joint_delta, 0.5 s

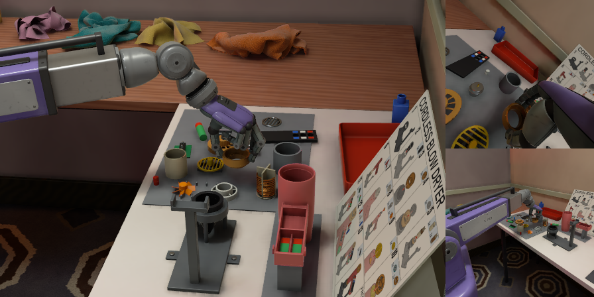R joints -32 93 106 -15 -59 26, 654 347 63, 0 0 -100, 98 18 0, 48, tips 15 14 122, 24 77 123, 6 77 123, -8 28 68, -16 30 59. Torso joints 498. Base. Camera 1076 -865 795, -31 82 -49, 94 33 -4

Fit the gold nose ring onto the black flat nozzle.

R583563468561456392485t502525494i498486498m500486497r499500495l500502498 B500500500
